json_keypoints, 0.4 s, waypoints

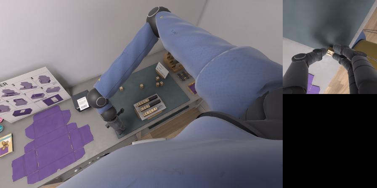R 384 51 55, 0 0 -100, -87 -49 0, 16, tips 0 -20 176, 15 19 178, -15 18 178. Head -19 60. Camera 120 -25 897, 46 -16 -87, -33 -95 0
{"arm": {"points": [383.6, 50.9, 174.6, 399.8, 59.8, 54.7, 368.0, 42.1, 54.6], "thumb": [0.0, -20.4, 176.3], "index": [15.2, 18.6, 177.9], "middle": [-15.2, 18.4, 178.0]}, "head": [-0.331, 1.055]}

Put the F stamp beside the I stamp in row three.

{"arm": {"points": [382.9, 51.2, 169.3, 397.6, 59.3, 49.4, 369.2, 43.5, 49.2], "thumb": [0.0, -20.7, 176.4], "index": [15.2, 10.7, 178.0], "middle": [-15.2, 17.9, 177.2]}, "head": [-0.331, 1.052]}
